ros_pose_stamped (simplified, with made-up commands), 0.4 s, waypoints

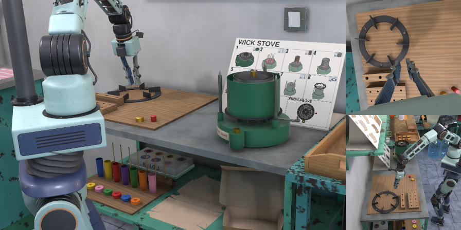R 330 600 968, 17 17 -97, 71 -70 0, 20. Base. Camera -43 -1182 1408, 27 91 -31, 95 -30 -5
pose: {position: {x: 0.3299, y: 0.6002, z: 0.9680}, orientation: {x: -0.915, y: -0.385, z: -0.114, w: 0.047}}
gripper: {position: 0.0204}
base: {forward: 0.0000, left: 0.0000, turn_left: 0.000}

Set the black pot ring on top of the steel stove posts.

pose: {position: {x: 0.3071, y: 0.6630, z: 0.9418}, orientation: {x: -0.886, y: -0.446, z: -0.111, w: 0.055}}
base: {forward: -0.0001, left: 0.0000, turn_left: 0.000}
